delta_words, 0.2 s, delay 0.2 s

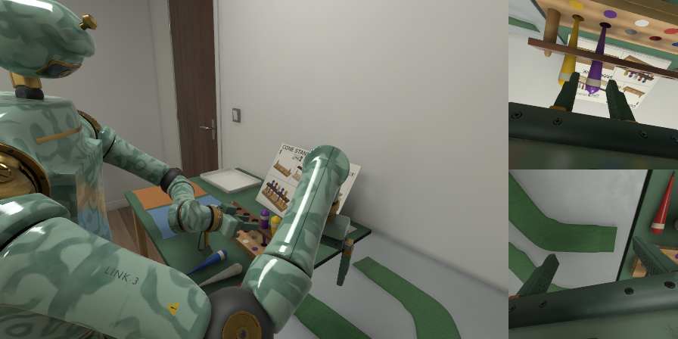R 124 348 416, -2 100 0, -84 -2 55, 110. L -7 388 644, 74 40 55, -60 0 80, 40. Base. Camera 520, 1 32 95, 100 -2 0

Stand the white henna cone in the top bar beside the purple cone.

R right 0 L left 10 down 16 near 17 tipnear 10 cw 2 tipleft 15 open 3 B500500500
